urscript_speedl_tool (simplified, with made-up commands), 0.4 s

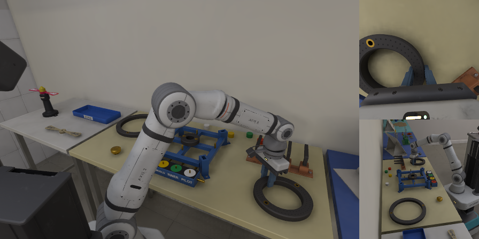R 305 545 579, -1 100 2, -30 -2 95, 26. Base. Camera 560, -2 43 90, 100 4 0

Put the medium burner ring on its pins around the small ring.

speedl(in_tool([0.000, -0.001, -0.016, 0.00, 0.00, 0.00]), a=5)
rq_move(225)
set_base([0.000, 0.000, 0.000])
